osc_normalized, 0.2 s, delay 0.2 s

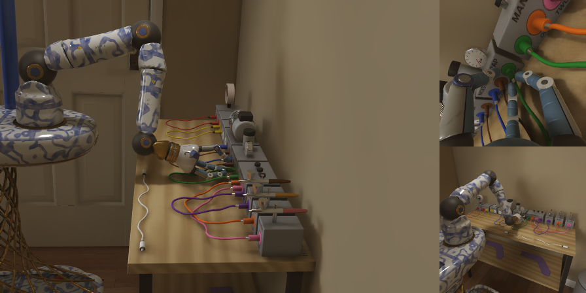R 633 -124 35, 95 1 -32, -32 1 -95, 23, tips 0 -32 146, 12 6 147, -12 7 146. Base. Camera 421 -1585 660, 13 93 -35, 99 -11 6

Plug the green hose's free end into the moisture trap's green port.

[-0.004, 0.003, 0.007, -0.008, 0.072, 0.001, 0.68, 0.000, 0.000, 0.000, 0.000, 0.000, 0.000, 0.005, -0.005, 0.006, 0.000, 0.000, 0.000]
